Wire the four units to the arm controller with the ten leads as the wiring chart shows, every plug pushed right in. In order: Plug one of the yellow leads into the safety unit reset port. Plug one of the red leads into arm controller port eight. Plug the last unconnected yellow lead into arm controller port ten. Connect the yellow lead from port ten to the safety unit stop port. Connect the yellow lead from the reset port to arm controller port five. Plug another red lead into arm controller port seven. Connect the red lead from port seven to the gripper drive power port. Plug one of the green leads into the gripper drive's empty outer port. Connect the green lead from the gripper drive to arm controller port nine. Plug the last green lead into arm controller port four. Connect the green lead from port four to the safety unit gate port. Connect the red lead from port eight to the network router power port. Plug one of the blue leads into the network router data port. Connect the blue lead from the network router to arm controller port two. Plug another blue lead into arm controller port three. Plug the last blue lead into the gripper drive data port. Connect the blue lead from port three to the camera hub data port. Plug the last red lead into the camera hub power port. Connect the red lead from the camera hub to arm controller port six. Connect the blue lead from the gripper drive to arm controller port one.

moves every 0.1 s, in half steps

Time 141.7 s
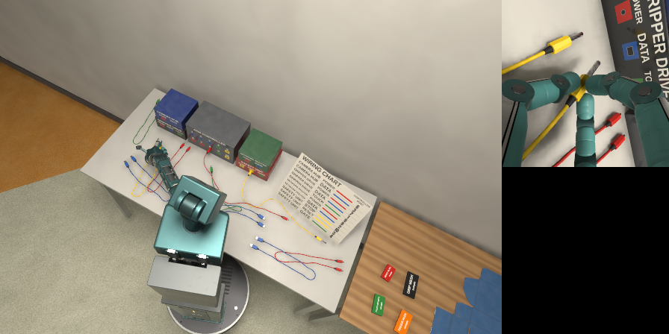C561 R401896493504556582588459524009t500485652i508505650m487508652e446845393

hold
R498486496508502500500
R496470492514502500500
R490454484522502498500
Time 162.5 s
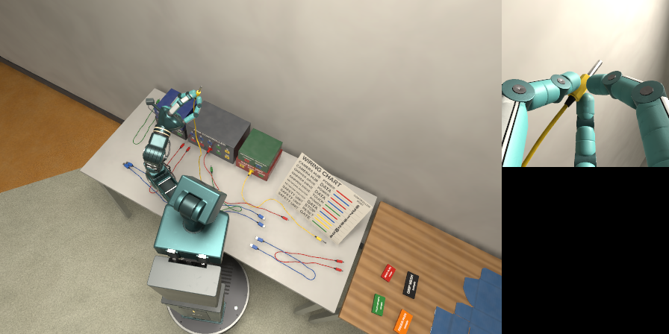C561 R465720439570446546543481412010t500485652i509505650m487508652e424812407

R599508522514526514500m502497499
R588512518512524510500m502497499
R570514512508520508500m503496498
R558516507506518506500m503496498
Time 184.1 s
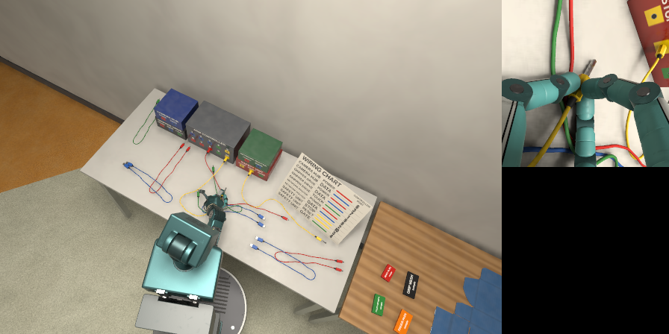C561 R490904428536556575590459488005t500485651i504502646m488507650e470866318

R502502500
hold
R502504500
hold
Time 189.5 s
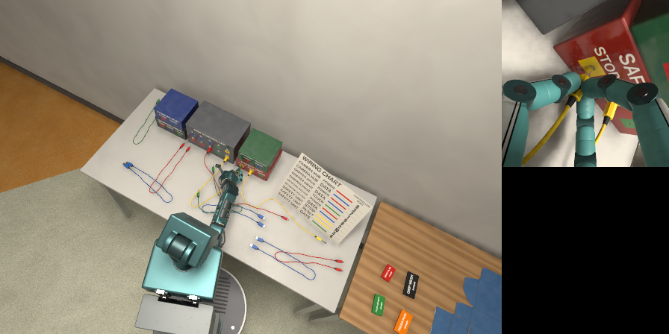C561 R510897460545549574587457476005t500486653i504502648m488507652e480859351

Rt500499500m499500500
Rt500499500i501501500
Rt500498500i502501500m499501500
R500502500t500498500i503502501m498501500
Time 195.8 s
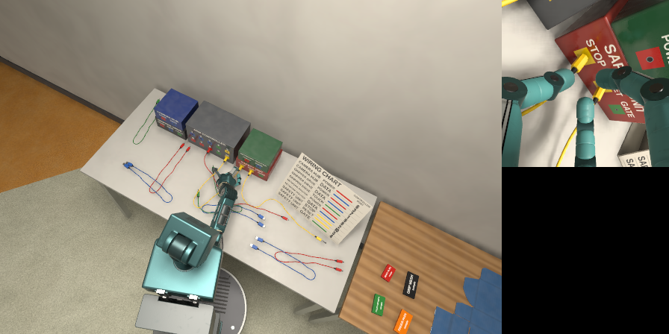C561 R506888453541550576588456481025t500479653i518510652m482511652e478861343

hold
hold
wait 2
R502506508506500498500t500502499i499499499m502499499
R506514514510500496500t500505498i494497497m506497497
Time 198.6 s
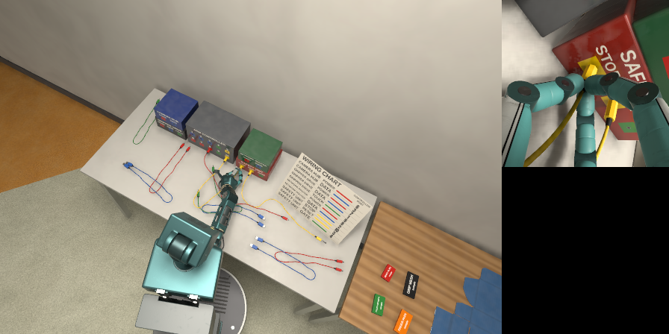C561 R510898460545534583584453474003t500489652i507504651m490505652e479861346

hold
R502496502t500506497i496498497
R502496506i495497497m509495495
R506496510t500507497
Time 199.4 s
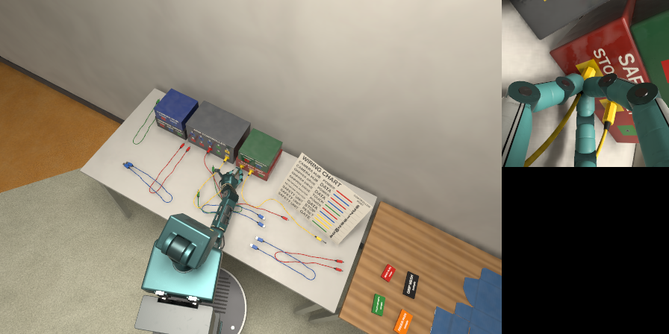C561 R511898461544535583585453474001t500490652i505503649m490506652e480860348

hold
Rm510494495
Ri496498499
Rt500505498i499499501m507496497
hold
R506500512
R502500506i499500500
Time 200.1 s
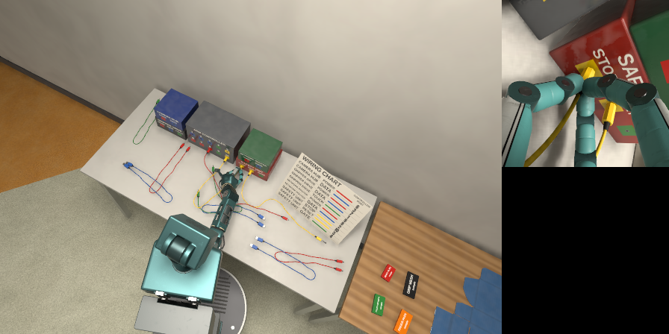C561 R511897461544535583585453474001t500489652i505503649m490506652e480860348

R502500506t500502498i502501500m504497497
Rt500497499i507504502m499501499
Rt500494500i510506503m495503500
Rt500494501
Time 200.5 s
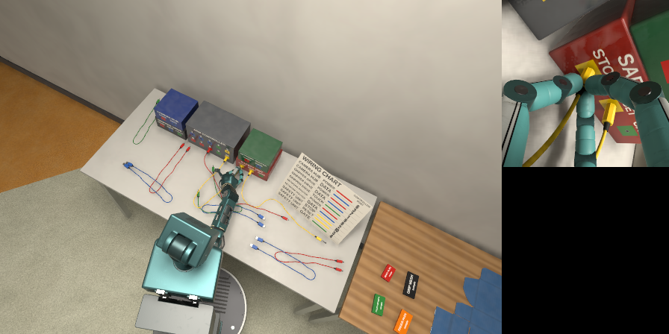C561 R511897461544534583585453474008t500487651i510506651m489507652e480860347

Rt500494501m495503501
R500500500i504502501m495503501
R498492492t500496500i504502500m495503500
R494484486i503502500m497501500
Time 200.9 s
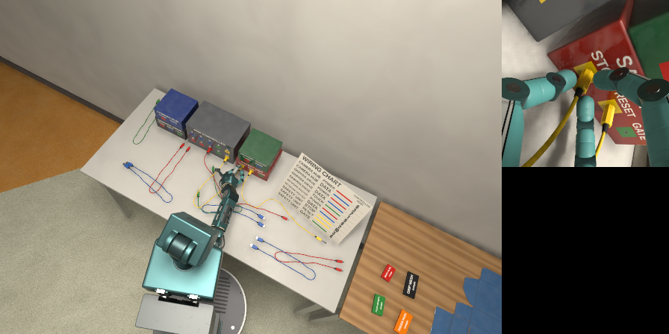C561 R511897461544534583584453474022t500481652i516509652m483510653e479860347

R488476478492500504500
R483470472484500508500
R485470472484500508500
R487474476486500508500
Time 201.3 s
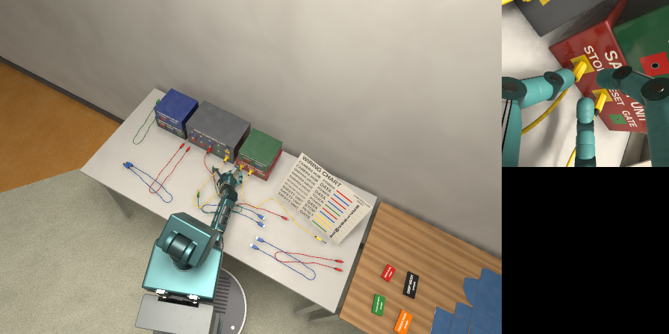C561 R508892457543542580586455477025t500479652i518510652m481511652e478861343

R492482482488500506500
R496486488490500504500
R498492494
hold
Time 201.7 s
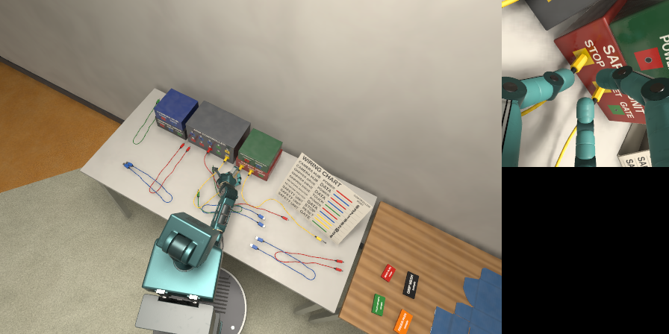C561 R507888453541550576588457481025t500479652i518510652m481511652e478861343

hold
R506488492500508500500
R514478484500516500500
R528474477500524500500
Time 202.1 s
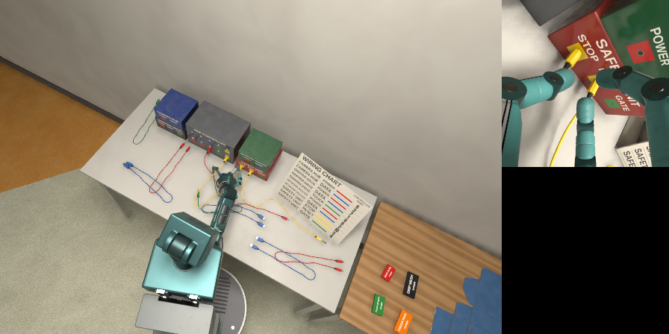C561 R508886452544550575587457478025t500479652i518510652m481511652e478862342

R545476475500530500500
R561482473500534500500m501500500
R571490472500536498500
R579496470500538498500
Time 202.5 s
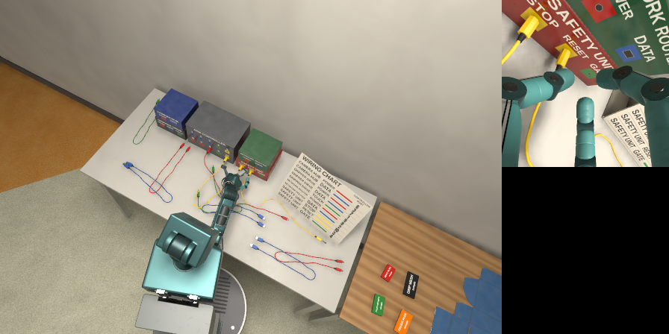C561 R521882445562550561578456456025t500479652i518510652m482511652e478862342

R583500466500538498500
R583504462500536498500
R581506460500536500500
R579510456500538500500
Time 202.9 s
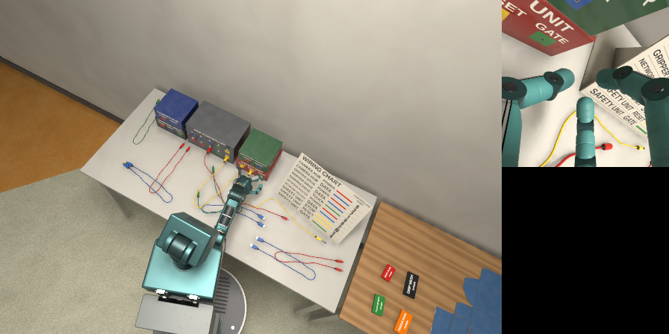C561 R540883436576550541563456436025t500479652i518510652m482510652e481861343

R575514454500538500500
R571516452500538500500
R569516450502538498500
R565516449500536498500
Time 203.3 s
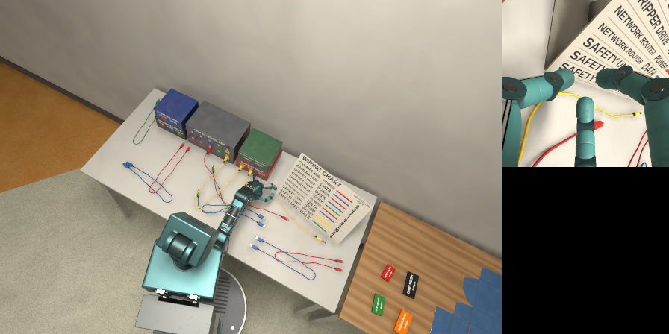C561 R554885427584550521545456422025t500479652i518510652m482510652e483861343

R565514447500536500500
R565512445500536500500
R565512441498538500500
R567506435498538500500
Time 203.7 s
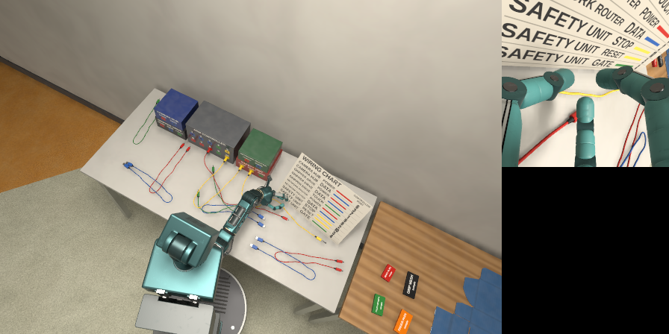C561 R570889412587549494519456412025t500479652i518510652m482510652e488859345

R566504431500536500500
R568500428500536500500
R568498424500536502500
R570500426502536506500
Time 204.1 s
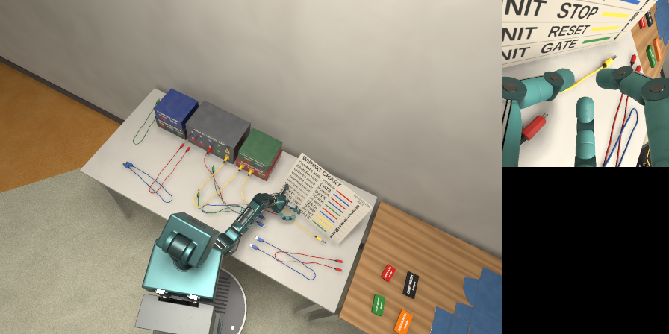C561 R585889396582550471495456410025t500479652i518510652m482510652e494857347

R570506428504536506500
R563512441506532506500
R553520453506528506500
R541522469502520504500
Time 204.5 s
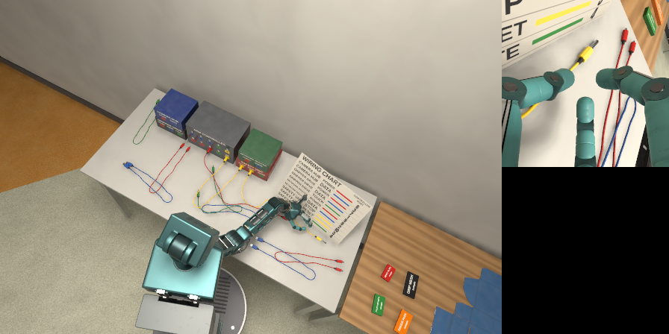C561 R599892382570555454475459412025t500479652i518510652m482510652e505852349

R528520481500514502500
R512510492
hold
R498500500500500500500
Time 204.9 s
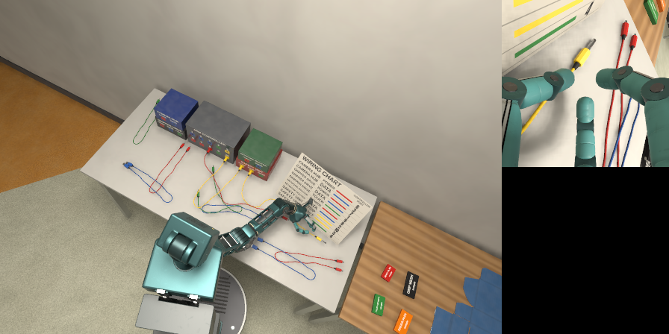C561 R602895379566556450470459414025t500479652i518510652m482510652e509849351

R500500500
hold
R504500498
R516506488500496500500
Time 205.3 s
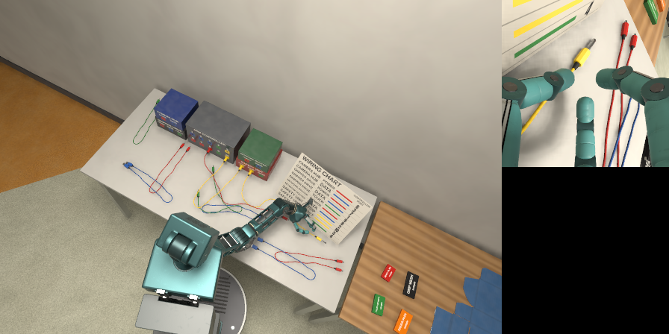C561 R603895379566556450470459414025t500479652i518510652m482510652e509849351

R532514477500494500500
R541520469500492500500
R545520469500492500500
R536522477500494500500
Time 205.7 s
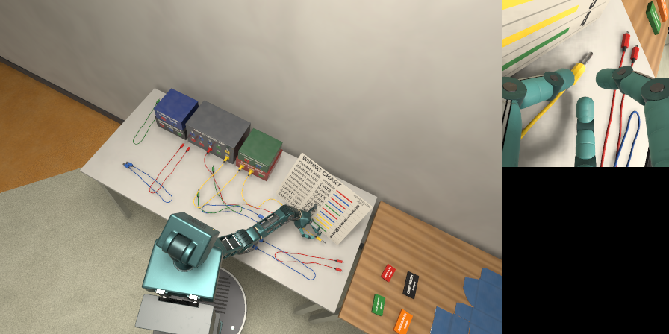C561 R611899373568556453474458413025t500479652i518510652m482510652e514847348

R522522486
R512522492
R508520496
R504514498
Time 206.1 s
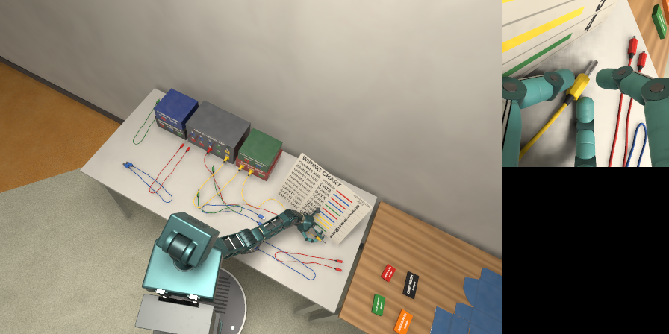C561 R615903371569556454475458413024t500480652i518510652m482510652e517844349

hold
hold
Rt500501500i498499500m502499500
Rt500504500i496498500m504498500
R498504498500500500500
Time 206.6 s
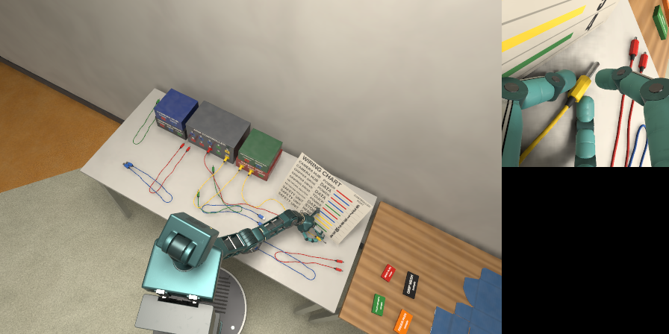C561 R615904371569556454475459412021t500482652i517510652m484509652e518844349

R498504498t500503501i496498500m504498500
R498504500i498499500m501499500
R500506500t500502499i496498498m504498498
R500508500t500505497i493496496m508495495
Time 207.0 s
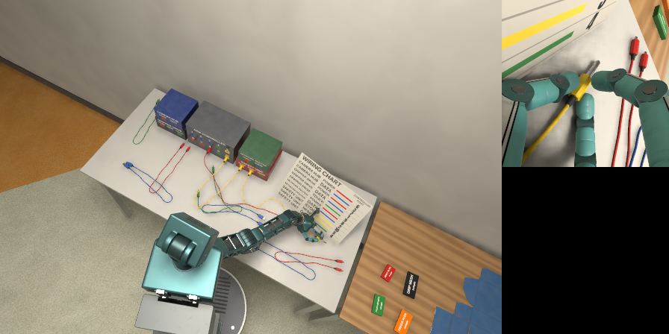C561 R615904371569555454475459412014t500485652i513508652m486508652e517844349

Rt500507496i490495494m511494494
hold
Rt500507497
R498502498
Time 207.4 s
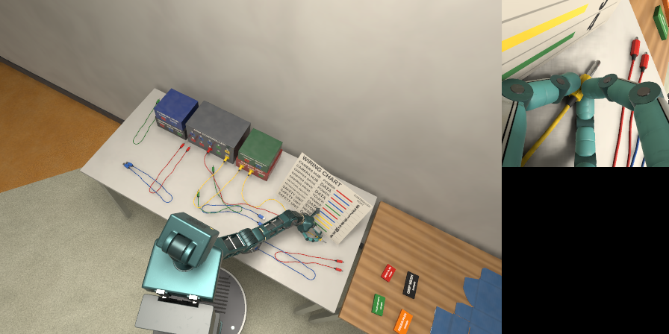C561 R615904371570555454475459412006t500486651i505503647m488507651e518844349

R496492500
R494480502
R496472504t500504498i503502502m506496497
R494472502t500502499i506503504m503498499
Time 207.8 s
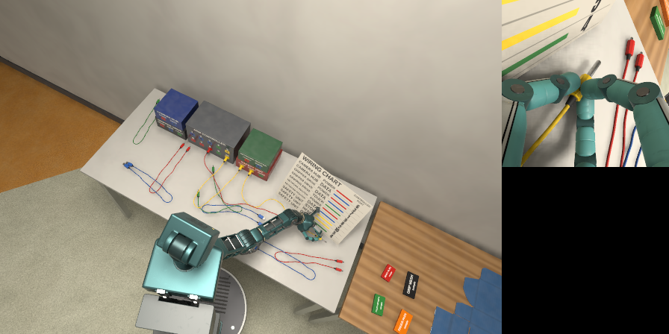C561 R614901372569556454475459412005t500485651i504502646m488507651e516846348

R494474502
R496476504
R500486502
R500496500
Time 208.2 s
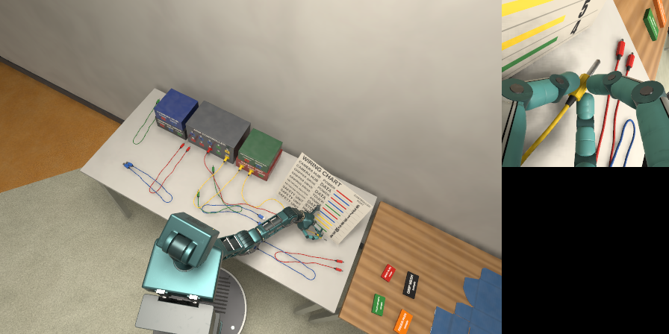C561 R613896372569556454475459412010t500485652i509505650m487507652e514847347

R500498500500502500500
hold
R500500500
R498498500500498500500
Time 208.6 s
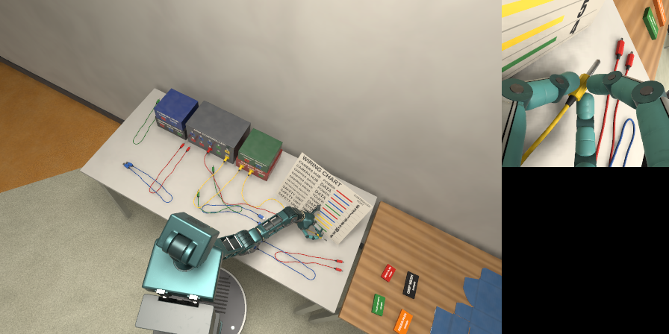C561 R613896372569556454475459413010t500485652i509505650m487507652e514847348

R486486508500494500500t500502499i501501500m503498498
R472476517500490500500m503498499
R453464529500482500500
R435458539500476500500m502498499
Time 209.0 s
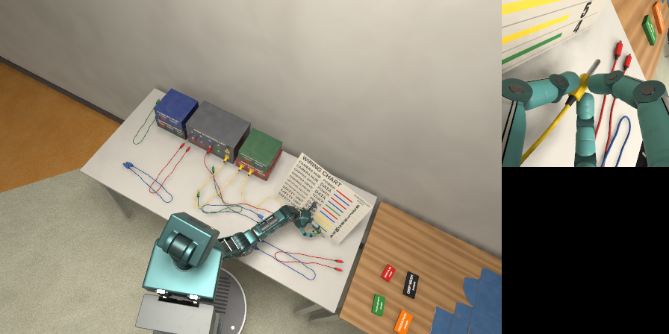C561 R608891376572556460482459411011t500484652i510506650m487507652e509851345

R423460548498474500500
R417466552498472500500
R413472552500472500500t500503499i499500500m504497498
R411476554500472500500i499499500
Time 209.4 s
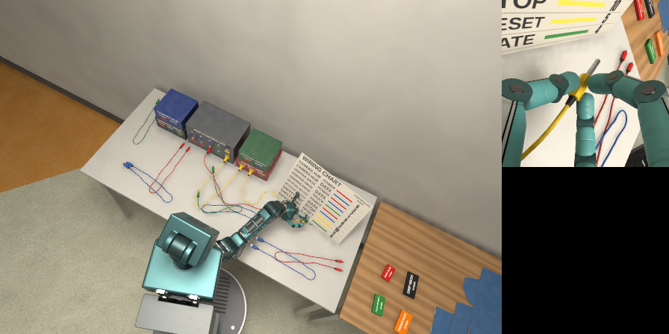C561 R590883387579556476501459409011t500485652i510506650m487507652e496858342

R409480554500472500500t500504498i498499499m505497497
R409482554498472500500t500505498i497499499m506496497
R411484554498474500500
R411486556500474500500m505496498
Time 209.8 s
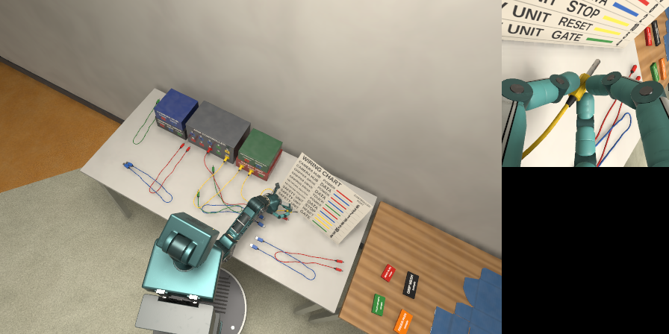C561 R570879399583556492520458412009t500485651i508505649m488507652e487861339

R411488556500472500500
R411488554500472502500
R409486554500472502500
R409486554500472500500t500504498i501500500m504497497
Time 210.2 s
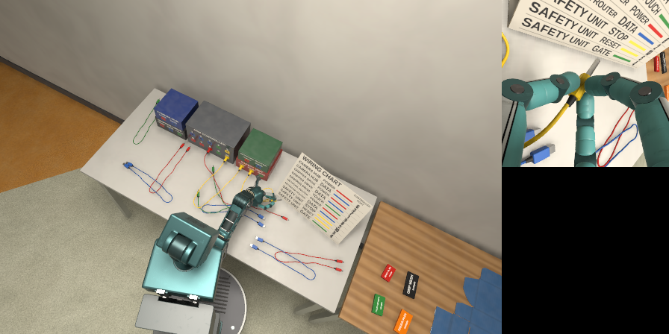C561 R551876412582556510538458418008t500485652i507504649m488507652e481862338

R411488554500472500500m505496497
R413488554500470502500m505496497
R413488552500470502500t500503499m504497498
R411488554500472502500i501501501m503497498
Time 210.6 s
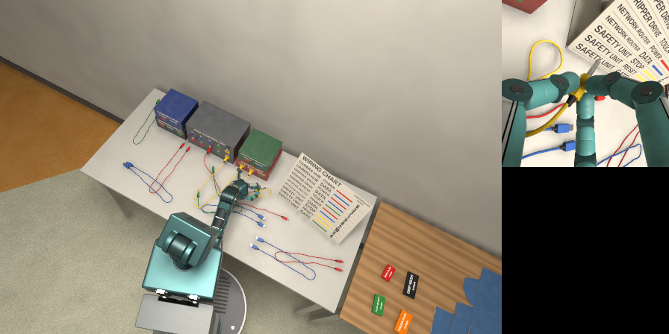C561 R531874424578556528555458428009t500485652i508505649m488507652e477863339

R411488554500472500500t500502499i502501501m502498499
R411488554500470500500m502498499
R411488554500470502500m502498499
R411488552500470502500m502498499
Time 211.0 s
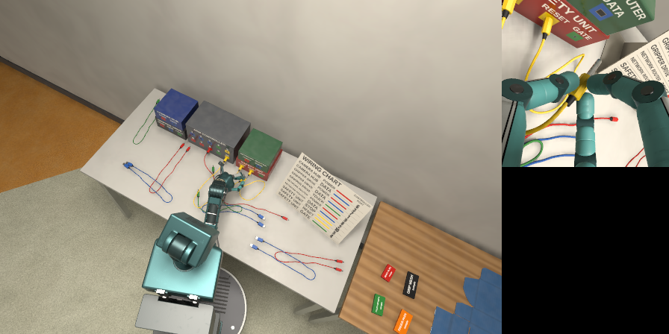C561 R511871436570556544570458442011t500484652i510505650m487507652e474862343

R411488552500468502500
R411488554500468502500
R413488554500466500500
R417488552500464500500m502497499
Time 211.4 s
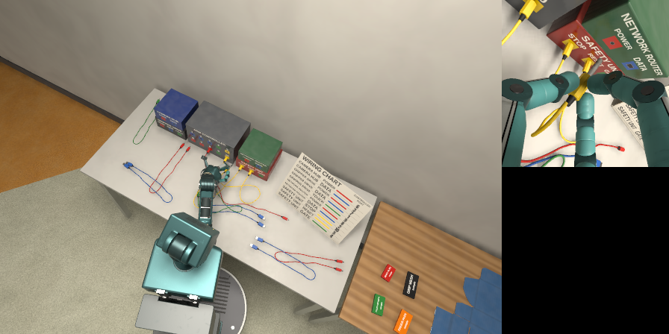C561 R491868448558557559582458460011t500484652i510506650m487507652e471860349

R435494541500464502500m502497499
R459500531500468502500m502497499
R487512526500476500500m502497498
R509524524500486500500m502497498
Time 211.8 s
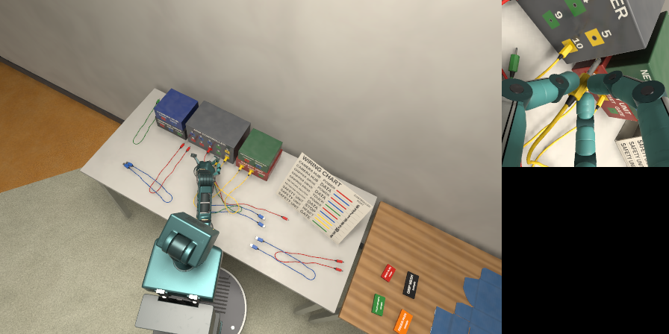C561 R481869456543557570589458480011t500484652i510506650m487507652e471858353

R517534528500494502500m502497498
R517538532m502497499
R519534532m502497499
R517524528m502497499
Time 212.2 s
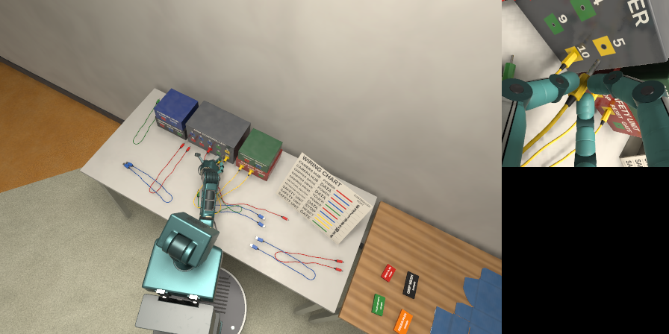C561 R485876463541557571589459482011t500484652i510506650m487507652e473857356

R510512516t500503499m503497499
Rm502497499
Rm502497499
Rm502497499
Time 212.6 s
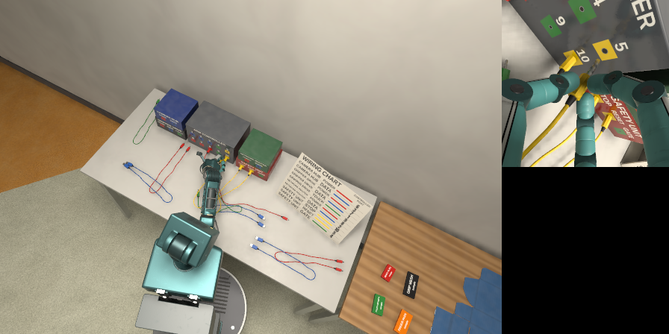C561 R486878465540557571589459482011t500485652i510506650m487507652e473856357

R500500502m502497499
R504500512t500504499i499500500m503496498
R510500522498502500500m504496498
R510500522i499499500m504495498
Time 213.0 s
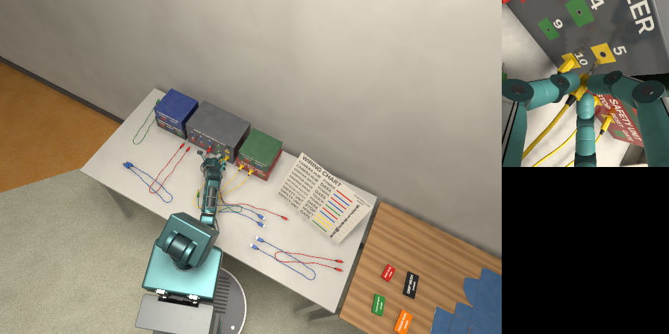C561 R487878467541558571589459482010t500485652i509505650m487507652e474855360

R508498516t500504498m504495498
R504498510m504496498
R504498508m504496498
R504500508m504496498
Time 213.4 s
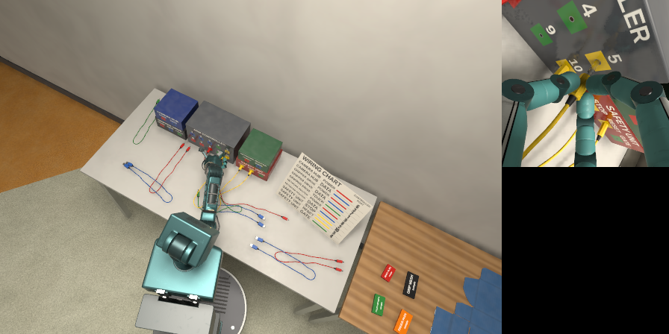C561 R489878470541558571589459482010t500485652i509505650m487507652e474853362

R504500508m504495498
R504502508m504495497
R504500508m504495497
R504498508m504495497
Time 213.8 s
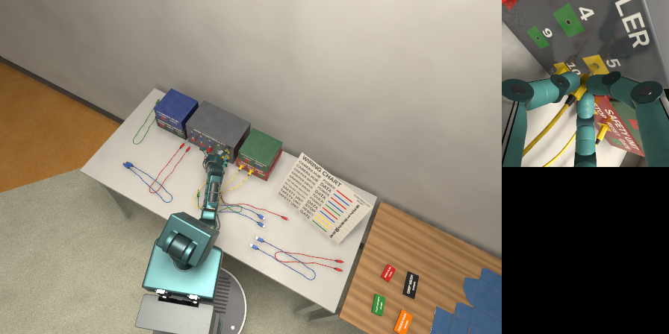C561 R489878471541558570589459482009t500485652i509505650m488507652e475852364

R506498508m503496498
R504500508t500505497i498499499m504495497
Rt500506498i497498499m505494497
Rt500502499i499500500m502496499
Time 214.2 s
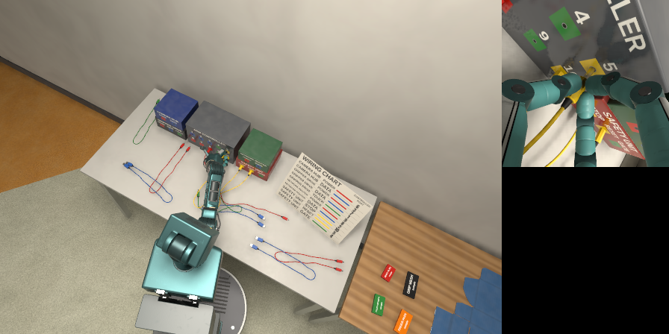C561 R490878473541558570589459482006t500487651i507504649m489507651e475852365

Rt500503499m503495498
Rt500504498i499499499m505494497
Rt500505498i497498498m507494496
R500500500t500504498i498499498m505495497
Rt500501499i500500501m501498499
